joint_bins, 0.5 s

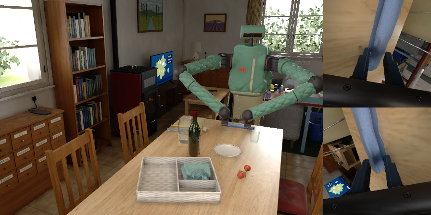R joints 87 28 -120 101 126 -82 -33, 557 -73 32, -75 -4 -66, 66 3 -75, 25. L joints 84 34 -116 103 124 -81 -29, 549 99 32, -75 -3 -66, -66 -3 75, 25. Torso joints 699. Base. Camera 2655 320 811, -87 -40 -30, -42 91 0

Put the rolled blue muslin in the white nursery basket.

149 137 120 168 73 170 165 75 149 136 119 167 71 166 166 64 127 128 128 128
